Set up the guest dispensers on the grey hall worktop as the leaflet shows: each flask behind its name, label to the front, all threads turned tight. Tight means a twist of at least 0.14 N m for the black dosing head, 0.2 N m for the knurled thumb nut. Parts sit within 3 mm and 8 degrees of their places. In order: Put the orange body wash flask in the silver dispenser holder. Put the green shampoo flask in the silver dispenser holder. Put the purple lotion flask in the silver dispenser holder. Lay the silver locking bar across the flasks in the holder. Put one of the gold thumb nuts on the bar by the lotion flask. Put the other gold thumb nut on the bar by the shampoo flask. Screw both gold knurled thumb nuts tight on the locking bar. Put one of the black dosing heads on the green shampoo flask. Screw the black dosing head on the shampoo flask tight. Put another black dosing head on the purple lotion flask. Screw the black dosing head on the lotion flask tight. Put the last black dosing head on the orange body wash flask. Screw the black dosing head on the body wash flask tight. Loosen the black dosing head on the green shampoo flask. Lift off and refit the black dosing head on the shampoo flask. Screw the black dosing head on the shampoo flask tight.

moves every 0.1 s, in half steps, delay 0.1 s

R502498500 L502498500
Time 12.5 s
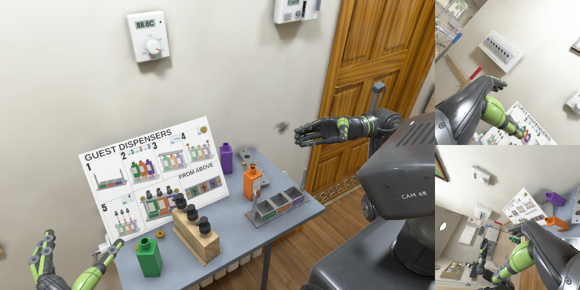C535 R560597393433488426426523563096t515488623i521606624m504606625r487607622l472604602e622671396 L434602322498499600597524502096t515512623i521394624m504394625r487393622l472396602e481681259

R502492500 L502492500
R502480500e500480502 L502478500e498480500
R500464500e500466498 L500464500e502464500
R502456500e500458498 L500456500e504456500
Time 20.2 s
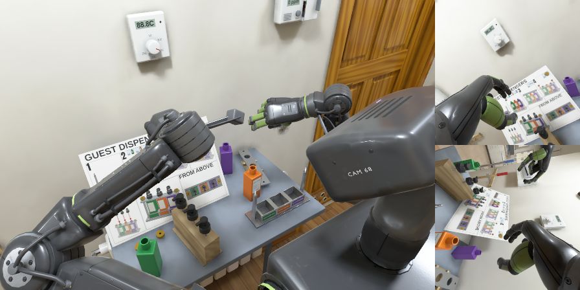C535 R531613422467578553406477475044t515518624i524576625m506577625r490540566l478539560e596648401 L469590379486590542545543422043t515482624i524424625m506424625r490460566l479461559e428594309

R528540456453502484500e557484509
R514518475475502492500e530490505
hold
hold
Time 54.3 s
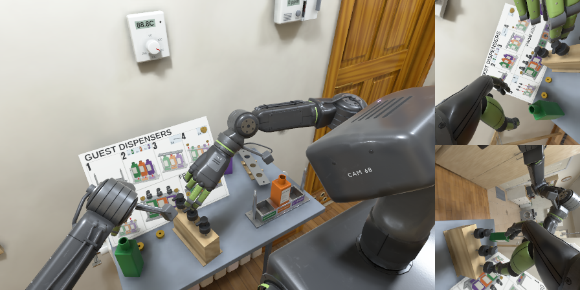C535 R485629380452586519456496410064t515507624i524586625m507586625r490540566l479539559e592589412 L433631356457590505501506400063t515492624i524414625m506414625r490460566l479461559e425606262

R595476559494542497500e611472492 L502536496493508507500
R593474559494542497500 L504516496
R593478559494542497500
R593480559494542499500
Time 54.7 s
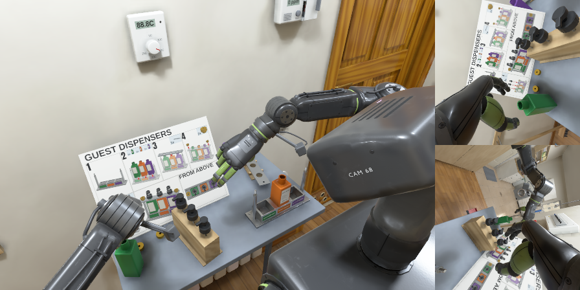C535 R506624394461587529430492429064t515507624i524586625m507586625r490540566l479539559e617585409 L433638356453588502496501400063t515492624i524414625m506414625r490460566l479461559e425607261

R593478559494542499500
R593478561494540499500e590504462 L502496500
R593480561494538499500e586508458
R595482559494536499500e578518457
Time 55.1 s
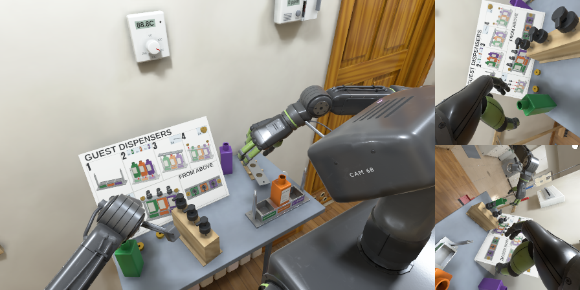C535 R527620408471589536411489455064t515507624i524586625m507586625r490540566l479539559e638587401 L433638356453588502496501400063t515492624i524414625m506414625r490460566l479461559e425607261

R593484559496532500500e570524458
R585488556498526502500e560524459
R576496551498522500500
R555506537498514500500
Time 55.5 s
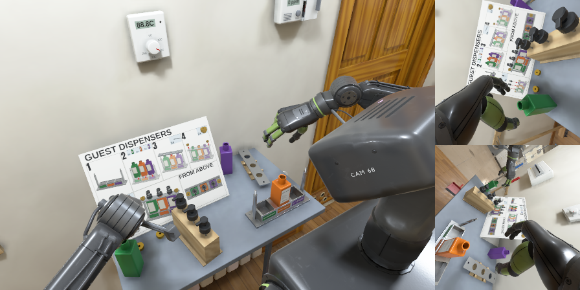C535 R547617420478590538404487476064t515507624i524586625m507586625r490540566l479539559e652592392 L433638356453588503496501400063t515492624i524414625m506414625r490460566l479461559e425607262

R534510521500508500500
R515508507
R504502500
hold
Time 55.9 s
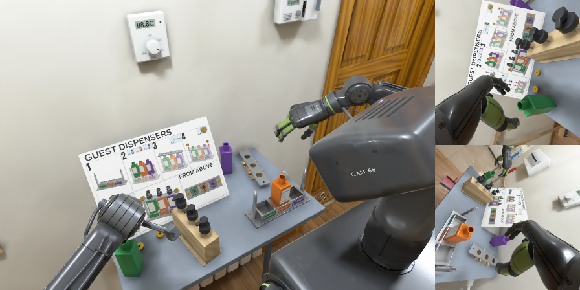C535 R553619425480590539403487482064t515507624i524586625m507586625r490540566l479539559e655595389 L433638356453588502496501400063t515492624i524414625m506414625r490460566l479461559e425607262

hold
hold
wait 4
L498512496
L494528495
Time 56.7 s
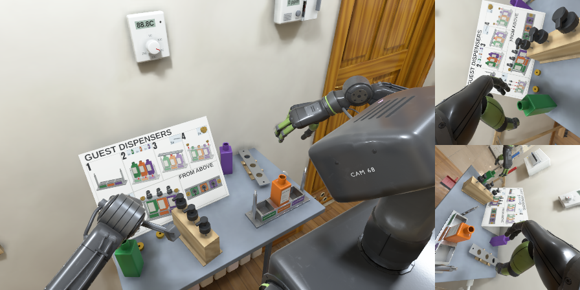C535 R553619425481590539403487482064t515507624i524586625m507586625r490540566l479539559e654595389 L433638356453588503496501400063t515492624i524414625m506414625r490460566l479461559e425607261

R500498496 L492540495498500500500
L494544495
L496546496
L500544496t500497500
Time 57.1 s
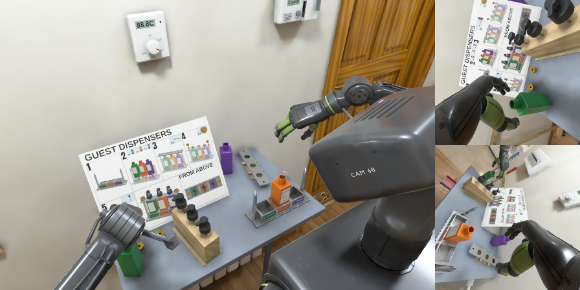C535 R553619425481590539403487482064t515507624i524586625m507586625r490540566l479539559e654595389 L431648355453588501496500400063t515492624i524414625m506414625r490460566l479461559e426609259

L502536498t501492500i500503500m500503500r500500499
L502528498t500498500i500501500m500501500r500500501
L502516498t500501500i500502500m500502500r500500501
hold
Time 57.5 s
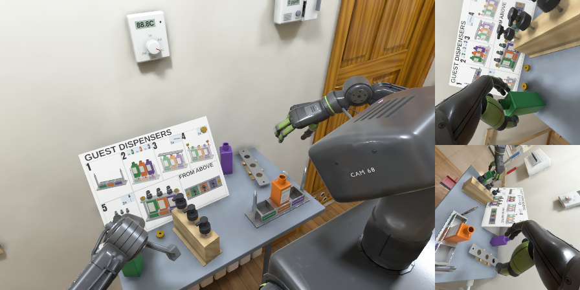C535 R553619425481590539403487482064t515507624i524586625m507586625r490540566l479539559e654595389 L431655355453588501496500400057t515488624i524416625m506416625r490460566l479461559e426610259

hold
Lt500494500i500506500m500506500
Lt500488500i500512500m500512500
Li500512500m500512500
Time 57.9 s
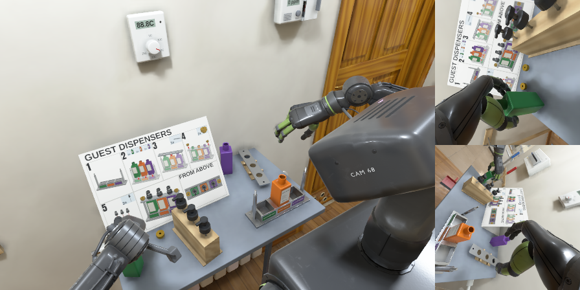C535 R553619425481590539403487482064t515507624i524586625m507586625r490540566l479539559e654595389 L431656355453588501496500400047t515484625i524422625m506422626r490460567l479461559e426610259

Lt500499500i500501500m500501500r500500499
Lt501488498i499504499m500504498r500500498l500499499
Lt502477495i499509498m500509497r500500497l500500497
Lt502472492i499513497m500513495r500500497l501500497
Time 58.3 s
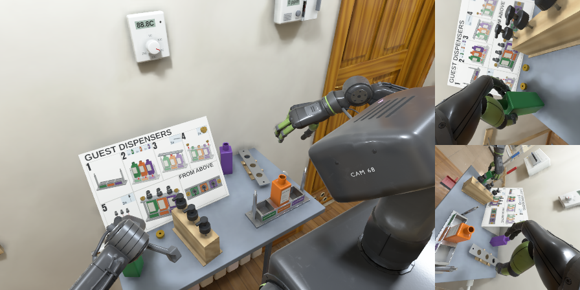C535 R553619425481590539403487482064t515507624i524586625m507586625r490540566l479539559e654595389 L431656355453588501496500400041t515481624i523425625m506425625r490460565l479461558e426610259

Lt502474493m500513496r500500497l501499497
Lt502472493i499516497m499515496r500500497l501499498
Lr500500497l500500498
Lt502472492r500500497l500500498
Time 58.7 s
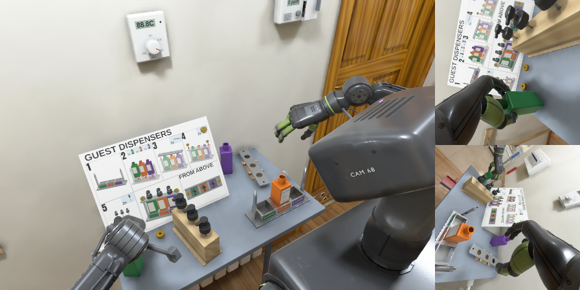C535 R553619425481590539403487482064t515507624i524586625m507586625r490540566l479539559e654595389 L431656355453588502496500400040t515481624i524426625m506426625r490460561l479460555e426610259

hold
Lt502471492r500499497l500499498
hold
L498496498
Lr500499499l500499499
hold
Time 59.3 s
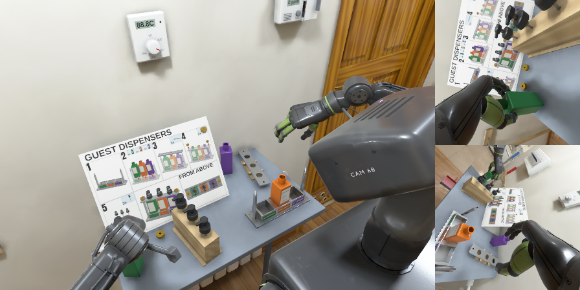C535 R553619425481590539403487482064t515507624i524586625m507586625r490540566l479539559e654595389 L431656355453588501496500400040t515481624i524426625m506426625r490459557l479459552e426610259

L502498498
Lr499499499
L502488498
L502470500500502500500
L506444501500510500500
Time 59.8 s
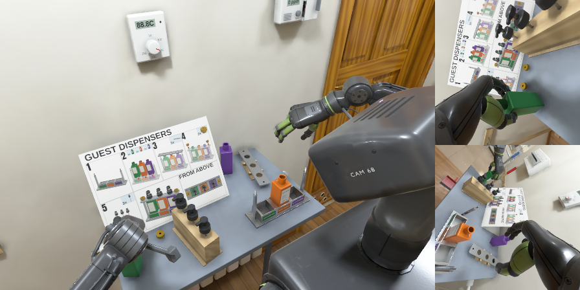C535 R553619425481590539403487482064t515507624i524586625m507586625r490540566l479539559e654595389 L431654355453588502496500400040t515481624i524426625m506426625r490458556l478458551e426610259

L512418501500522500500
L522402504500532500500
L535398511500540500500
L550404519500548500500
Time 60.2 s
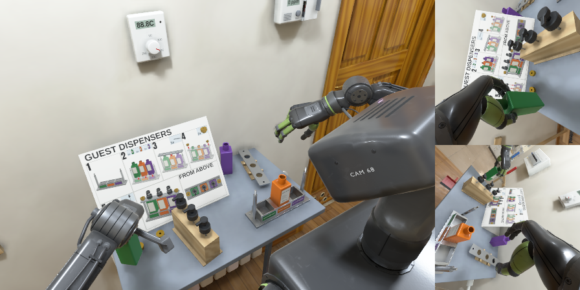C535 R553619425481590539403487482064t515507624i524586625m507586625r490540566l479539559e654595389 L435636357454588511477500403040t515481624i524426625m506426625r490458556l478458551e426606259

L562412524500556500500
L570422529500560500500
Re500500500 L579432534500562500500e487486571
L585442534500564500500
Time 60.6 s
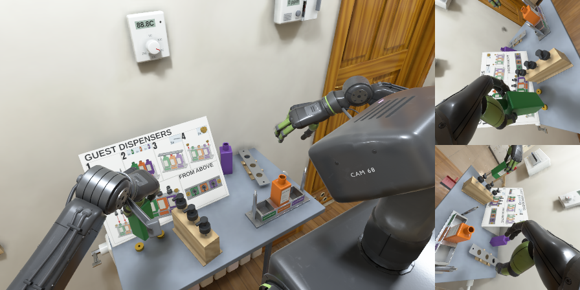C535 R553619425481590539403487482064t515507624i524586625m507586625r490540566l479539559e654595389 L449618363463588529439500421040t515481624i524426625m506426625r490458556l478458551e423604272

L587450536500566500500
L591458539500568500500
L593464541500570500500
L595472541500570500500
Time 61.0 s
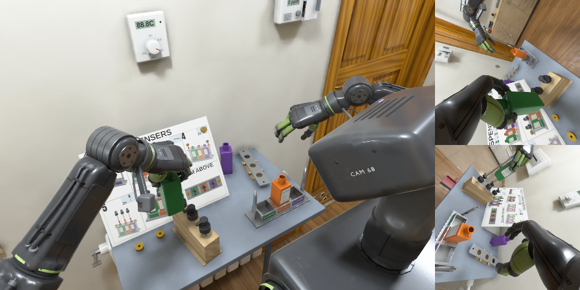C535 R553619425481590539403487482064t515507624i524586625m507586625r490540566l479539559e655595389 L469608373481588543408500461040t515481624i524426625m506426625r490458556l478458551e424602294

L595480541500570500500
L594486543500570498500e541496616
L596494545500568498500e552494613
L596502545502566500500
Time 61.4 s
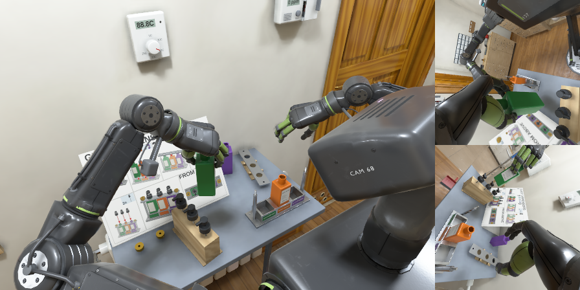C535 R553619425481590539403487482064t515507624i524586625m507586625r490540566l479539559e655595389 L491604383507588546401500514040t515481624i524426625m506426625r490458556l478458551e433601320

L594510545502564500500
L592520543500562500500
L590532543502558500500
L585546540502554500500e589508575
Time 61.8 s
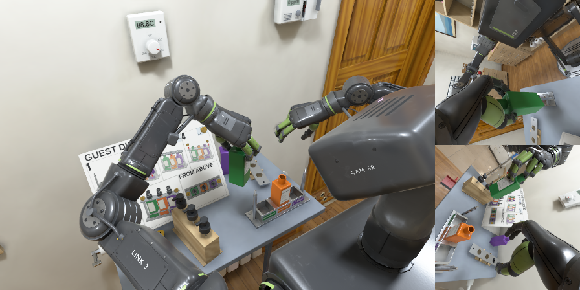C535 R553619425481590539403487482064t515507624i524586625m507586625r490540566l479539559e655594389 L513608393528588538419500559040t515481624i524426625m506426625r490458556l478458551e451603342

L577560535500548500500e581502558
L560572526500540500500e565504540
L535582515502534498500e546524526
L515586507502524498500e529540515
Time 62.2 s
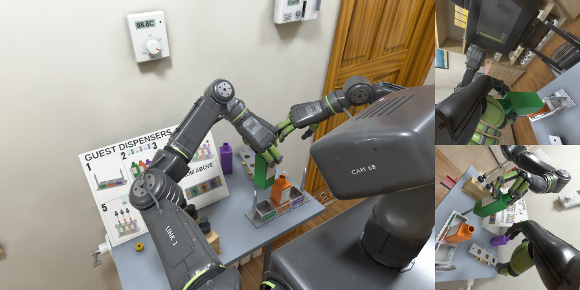C535 R553619425481590539403487482064t515507624i524586625m507586625r490540566l479539559e654595389 L529623401539588526444500583040t515481624i524426625m506426625r490458556l478458551e465606352

L504578500
L500566496
L498550496
L498530496
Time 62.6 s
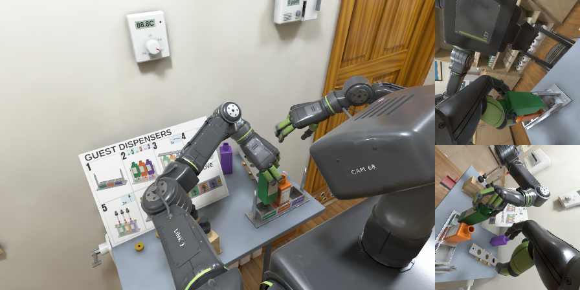C535 R553619425481590539403487482064t515507624i524586625m507586625r490540566l479539559e654594389 L531640401541588524450500587040t515481624i524426625m506426625r490458556l478458551e466614352

L500512498
hold
hold
L498496496
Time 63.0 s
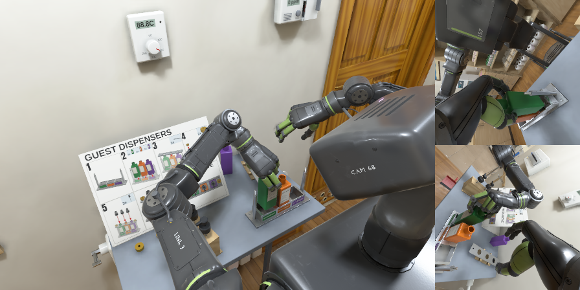C535 R553619425481590539403487482064t515507624i524586625m507586625r490540566l479539559e655595389 L531643402541588524450500587040t515481624i524426625m506426625r490458556l478458551e466615352

hold
hold
L496496496
hold
L498496496500502500500
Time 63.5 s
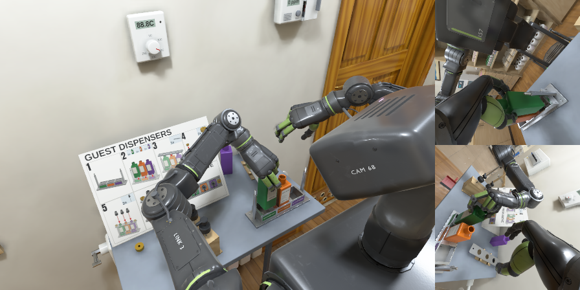C535 R553619425481590539403487482064t515507624i524586625m507586625r490540566l479539559e655594389 L530642401541588524450500587040t515481624i524426625m506426625r490458556l478458551e465615351

hold
L498498496
L498500496
L496506496500500502500
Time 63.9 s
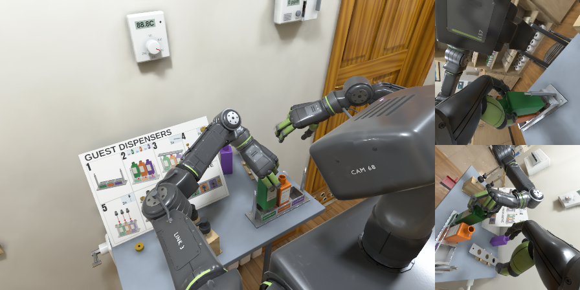C535 R553619425481590539403487482064t515507624i524586625m507586625r490540566l479539559e655594389 L530643401541588523451500587040t515481624i524426625m506426625r490458556l478458551e465615351

L496512496498498502500
L496518496
L498520498500500500500
L498524498
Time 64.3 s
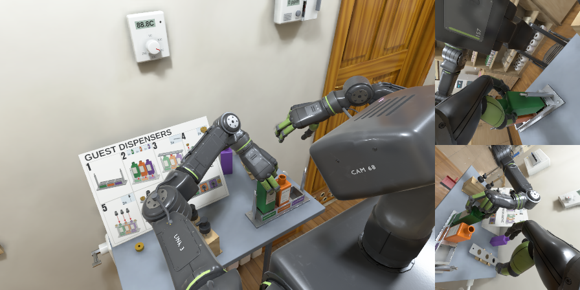C535 R553619425481590539403487482064t515507624i524586625m507586625r490540566l479539559e655594389 L530647401540589523450500587040t515481624i524426625m506426625r490458556l478458551e465618351

L498528496
L498530496e500512498
L500528496e502508500
L500516496
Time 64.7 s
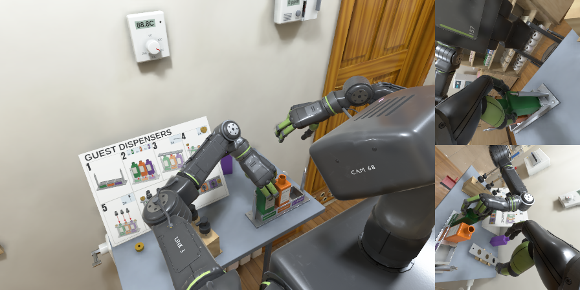C535 R553619425481590539403487482064t515507624i524586625m507586625r490540566l479539559e655595389 L530653401540589523451500587040t515481624i524426625m506426625r490458556l478458551e465620350

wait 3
Lt502485497i499508498m500507498
Lt501500500i500500501m500501500
Lt500502500i500498500m500498500
Lt500503500i500496500m500496500
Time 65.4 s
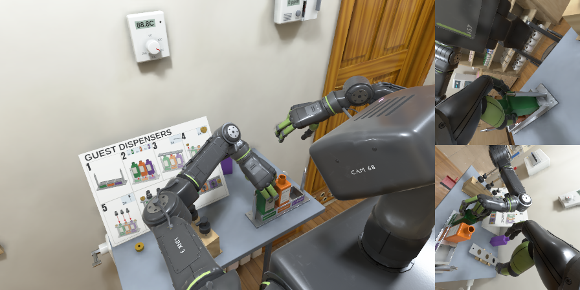C535 R553619425481590539403487482064t515507624i524586625m507586625r490540566l479539559e655595389 L530654401540589523451500587044t515484624i524425626m506425626r490458556l478458551e465621350

Lt500508500i500491500m500491500r500501502l500501502
Li500493500m500493500r501503503l500501504
Lt500504500m500496500r500501506l500501503
L498498498r500500504l501501505
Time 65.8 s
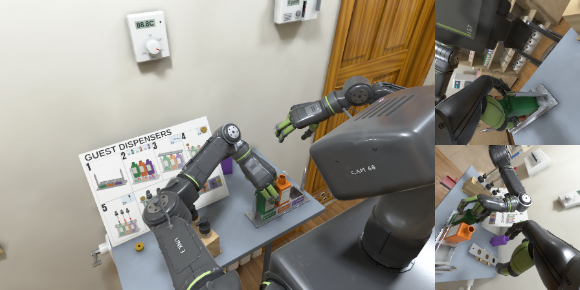C535 R553619425481590539403487482064t515507624i524586625m507586625r490540566l479539559e655595389 L530654401540589523451500587059t515491624i524417626m506417625r490460560l478460554e465621350

Lt500499500r500500503
Lr500500502l501501504
Lr500500502l500500502
Lr500500502l500500501
Lr500500502
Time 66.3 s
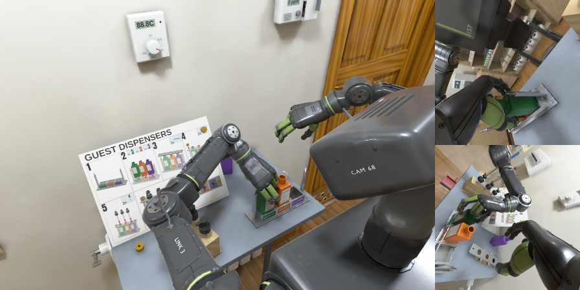C535 R553619425481590539403487482064t515507624i524586625m507586625r490540566l479539559e655595389 L530654401540589523451500587058t515490624i524417626m506417625r490460565l479461559e465621350

hold
hold
L500498498
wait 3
R483502506498508500500t500511500i500489500m500489500 L498482496
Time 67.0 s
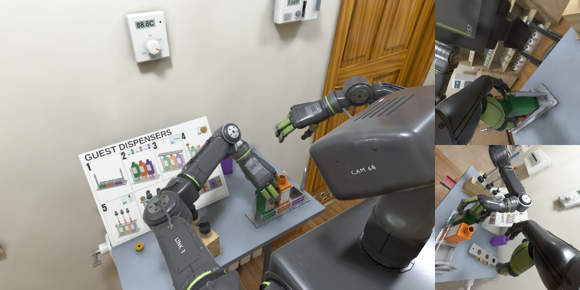C535 R553619425481590539403487482064t515507624i524586625m507586625r490540566l479539559e655595389 L530654401540589523451500587058t515490624i524417626m506417625r490460566l479461559e465621350

R464508519494516497500t500507500i499496500m500497500 L498464496
R441516535490532495500t500503500i500497500m500497500 L496442496500496500500
R423522547484548495500t500503500i500496500m500496500 L492428495498488500500
R415524552480562496500e398454555 L475418488496470500500e461464482
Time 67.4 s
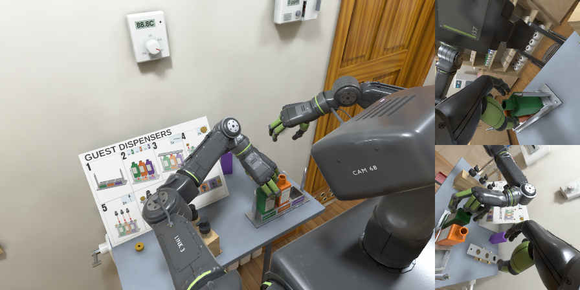C535 R544623431490593536401489501052t515514625i524580625m507581625r490540566l479539559e642589399 L530645401540589523448500586058t515490624i524417626m506417625r490460566l479461559e464616351

R413524554480570498500t500504500e387456550 L458418478494450497500e433468462
R415522552480572502500t500508499i499496499m500496499e382466541 L441434470494438497500e415484440
R419522551480572504500t501518496i499491498m499491497r500500497l500500498e380478533 L431456467492434495500e413494426
R421524553479572508500t500499500i500501500m499500500r500500501l501500500e379490525 L429470467493432493500
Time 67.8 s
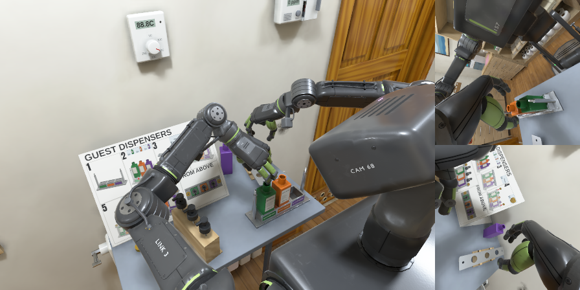C535 R526629443505598521414494551038t515521624i523574625m507574625r490540566l479539559e617581408 L519630397530590533420504560058t515490624i524417626m506417625r490460566l479461559e447611338

R420524557481572510500i501503501m500503501r500500501l500500501 L431476467495430493500
R422526557483564510500 L433484470495430491500
R425524551489556511500i500501500 L432488472495430491500
R442518539493540509500 L432488472497430492500
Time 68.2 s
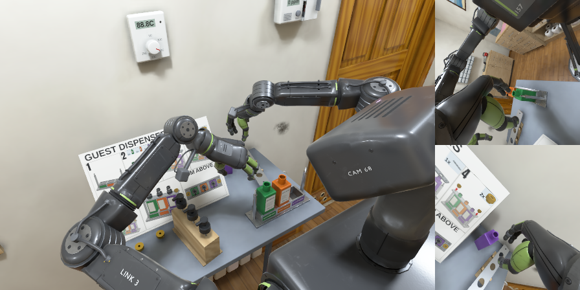C535 R509635455504600503450499587041t515519624i524575625m506575625r490540566l478539560e591583410 L502625391514590541401511510058t515490624i524417626m506417625r490460566l479461559e431610317

R464510525497522506500 L433488470499430492500e457482398
R485504513500510504500 L429488467499432490500
L427486469499432490500
L426482471501438492500
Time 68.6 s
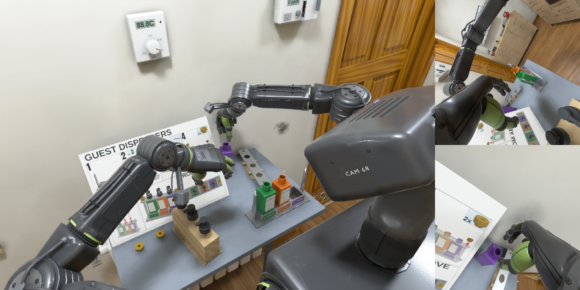C535 R501637460501600500464500593042t515518624i524575625m506575625r490540566l478539560e583585410 L485623385498590544411518459058t515490624i524417626m506417625r490460566l479461559e424607295

L430482473501448494500
L444484481500464496500
L463486487500480498500
L485492493500490500500
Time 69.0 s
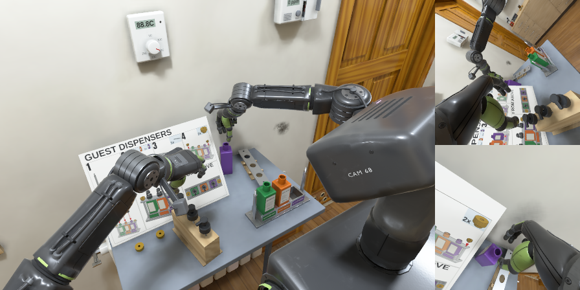C535 R501637460501600501464499593042t515518624i524575625m506575625r490540566l478539560e583585410 L470620379487590542431522431058t515490624i524417626m506417625r490460566l479461559e423605283

hold
hold
hold
L502498498
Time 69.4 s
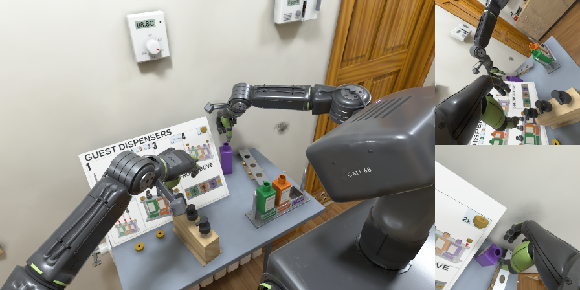C535 R501637460501600501464499593042t515518624i524575625m506575625r490540566l478539560e583585410 L469619379486590541433522430058t515490624i524417626m506417625r490460566l479461559e423605282

R504496498
hold
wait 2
R504512498
R504528498
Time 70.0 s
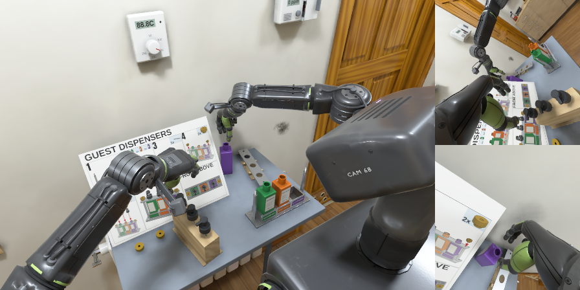C535 R502638460501600501464499593042t515518624i524575625m506575625r490540566l478539560e583586410 L469619379486590541433522430058t515490624i524417626m506417625r490460566l479461559e423605282

R504540496e496514504
R502542496t500501500e496512502
R502538496t501508499i500497500m500497500r500500499l501500499
R504530498t500502500i500498500m500498500r500501500l501500500
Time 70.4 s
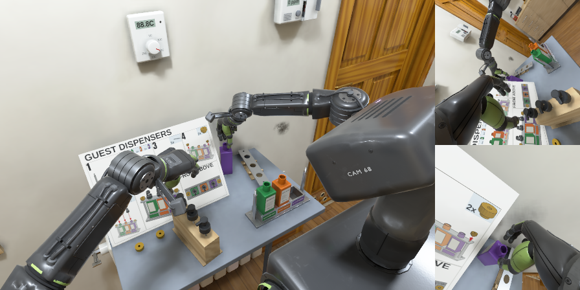C535 R502647459501600501464500593039t515520624i524574625m506574625r490540566l479539560e583589411 L469619379486590541433522430058t515490624i524417626m506417625r490460566l479461559e423605282

R504516498t500509498i500496499m500496499r500500499l500500499
Rt499498500i500500501m500500501r500500501l500499500
Ri500500501m500500501
Rt500501501i500496500m500496500
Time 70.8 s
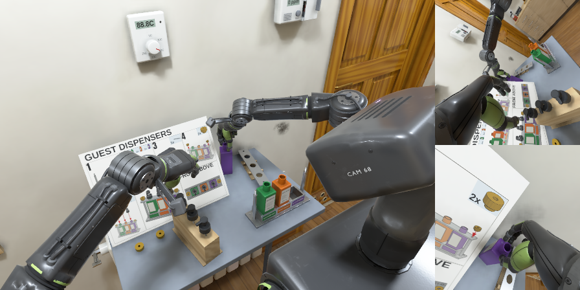C535 R502650459501600501464499593035t515523624i524573626m506573626r490540566l479539559e583590411 L469619379486590541433522430058t515490624i524417626m506417625r490460566l479461559e423605282

Rt500503501i500494500m500494500
Ri500494500m500495500
Rt500504500i500495500m500495500
Rt500505500i500494500m500495500
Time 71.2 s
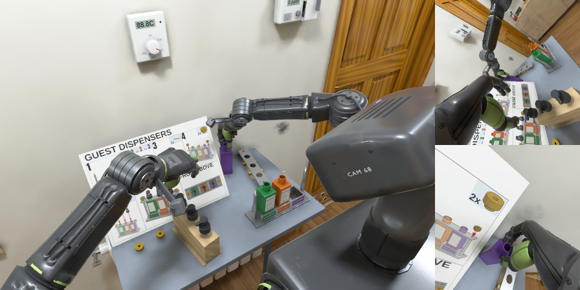C535 R502650459501600501464499593025t515526625i524565626m506566625r490540566l479539559e583590411 L469619379486590541433522430058t515490624i524417626m506417625r490460566l479461559e423605282

Rt500505500i500494500m500495500
Rt500505500i500494500m500495500
Rt500500499i500500499m500494500
Rt501506499i499496499m500498499
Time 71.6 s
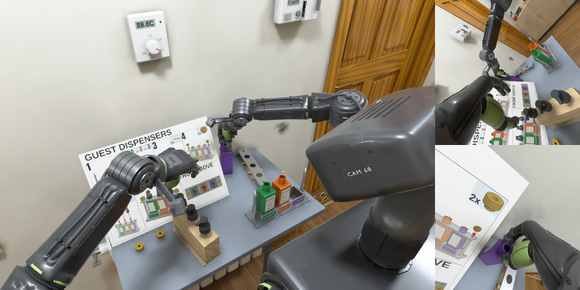C535 R502650459501600501464499593018t515528625i524562626m506561626r490540566l479539559e583590411 L469619379486590541433522430058t515490624i524417626m506417625r490460566l479461559e423605282

Rt502516495i498491497m500495497r500500498l500501498
Rt502522494i498489497m499493496r500500497l501500497
Rr500500497l501500497
Rt502519494m500492496r500500497l501501497
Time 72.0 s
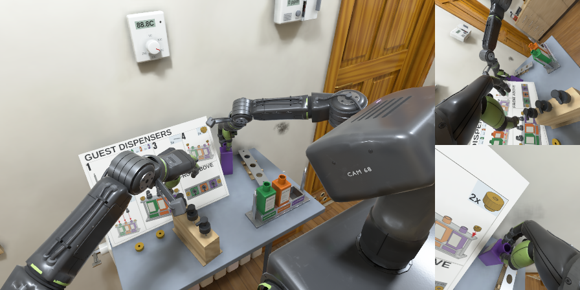C535 R502650459501600501464499593015t515531624i524561626m506561625r490540564l479539557e583590411 L469619379486590541433522430058t515490624i524417626m506417625r490460566l479461559e423605282

R502498500i498489496m500492496r500500497l501500497
Rr500500497l500500498
Rr500500497l500500498
hold
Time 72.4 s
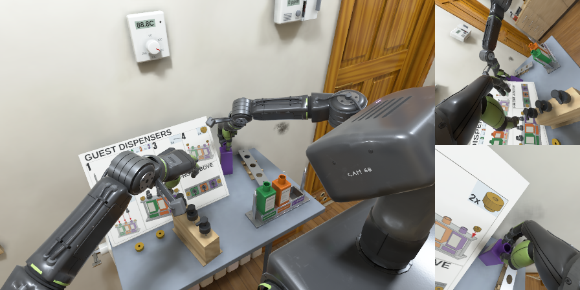C535 R502650459501600501464499593015t515530624i524561626m506560625r490540560l479539554e583590411 L469619379486590541433522430058t515490624i524417626m506417625r490460566l479461559e423605282

R502494498r500501497l500501498
R504478498500498500500
R506456497500492500500
R517432488500470500500r499501499l500501499
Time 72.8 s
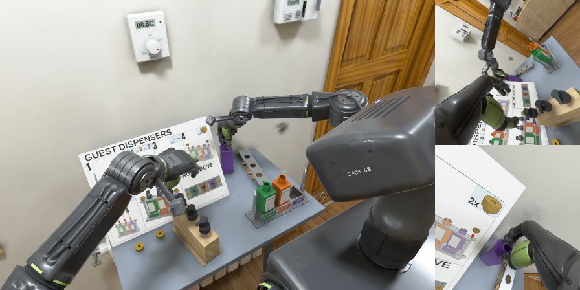C535 R502645459501600501461500592015t515530624i524561626m506560625r490541557l479540552e584588411 L469619379486590541433522430058t515490624i524417626m506417625r490460566l479461559e423605282

R530414477500446500500t502520493i498488496
R541412472500432502500t502523492i498487496m500491496r500501499e574478501
R547418468500426502500t502525491i498486495m500489495r500502499l500501500
R548422464500424500500t502526490i498485495
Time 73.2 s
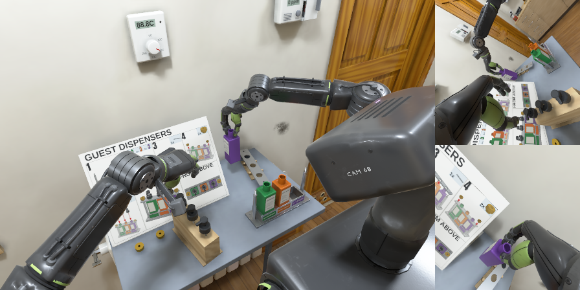C535 R509628454500600501424500565015t515531624i524561626m506560625r490542556l478541551e600584411 L469619379486590541432522430058t515490624i524417626m506417625r490460566l479461559e423605282

R550428462500422500500t503526490
R552432461498422500500i497486495
R556434457498422500500
R563432452498422500500e514496497
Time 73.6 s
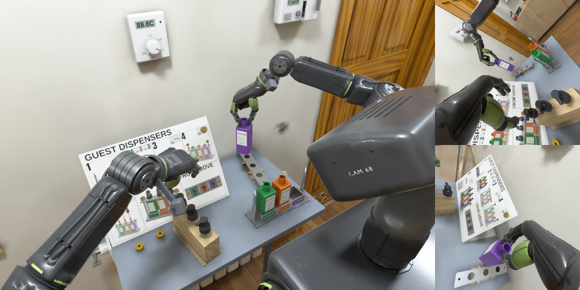C535 R520613445500600501401500512015t514531624i525560626m507561625r490543556l478542551e608586411 L469619379486590541433522430058t515490624i524417626m506417625r490460566l479461559e423605282

R569432446498424500500e513488495
R576438441498430500500e517490494
R582450437498438500500e525494494
R586470436498448498500e541504492
